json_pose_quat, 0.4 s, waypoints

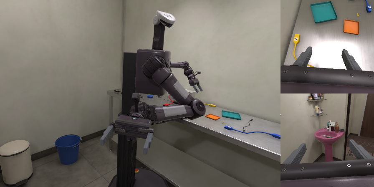R 84 -689 256, 2 -100 -7, -100 -2 2, 110. L 413 517 168, 58 -33 -75, -50 -87 0, 76. Base. Camera 207 -1063 506, -22 94 -26, 97 24 6
{"right": {"position": [0.084, -0.689, 0.256], "rotation": [0.482, 0.530, -0.505, 0.481], "gripper": 0.110}, "left": {"position": [0.413, 0.517, 0.168], "rotation": [0.092, 0.903, -0.240, 0.343], "gripper": 0.076}, "base": [0.000, 0.000, 0.000]}

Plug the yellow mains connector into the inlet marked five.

{"right": {"position": [0.080, -0.687, 0.258], "rotation": [0.482, 0.529, -0.505, 0.482]}, "left": {"position": [0.409, 0.519, 0.168], "rotation": [0.093, 0.902, -0.240, 0.346]}, "base": [0.008, -0.004, -0.018]}
